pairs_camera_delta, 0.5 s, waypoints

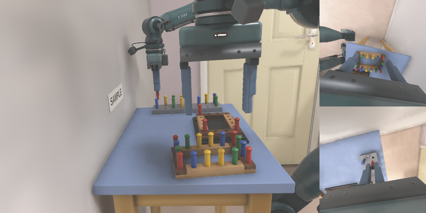R -9 -70 840, 6 96 29, 7 -29 95, 11. L 91 -2 366, 7 96 28, -99 5 9, 80. Base. Camera 1001, -7 -96 -29

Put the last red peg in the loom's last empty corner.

R: position x=+67 y=-11 z=-57 rotation rx=-0.1 ry=+0.1 rz=-0.5 grip=-11 | L: position x=+1 y=+0 z=+1 rotation rx=+0.0 ry=+0.0 rz=-0.1 | base forward=-1 left=+0 turn_left=+0.0
